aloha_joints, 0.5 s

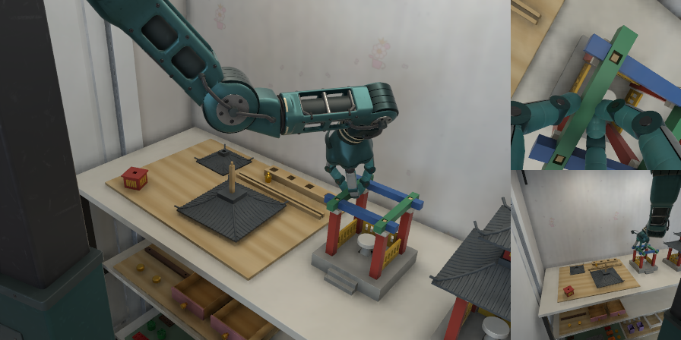R joints 54 32 60 37 -102 51, 439 -352 179, 25 -16 -96, -29 -95 9, 9, tips 0 -25 152, 6 3 154, -5 3 153. Torso joints 826. Base. Camera -465 -523 732, 79 36 -50, 42 -91 2
[0.936, 0.564, 1.043, 0.647, -1.773, 0.892, 0.06, 0.000, -0.025, 0.152, 0.006, 0.003, 0.154, -0.005, 0.003, 0.153, 0.826, 0.000, 0.000, 0.000]

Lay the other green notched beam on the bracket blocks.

[0.950, 0.599, 0.960, 0.662, -1.767, 0.871, 0.05, 0.000, -0.016, 0.149, -0.009, -0.005, 0.144, 0.009, -0.005, 0.144, 0.826, 0.000, 0.000, 0.000]
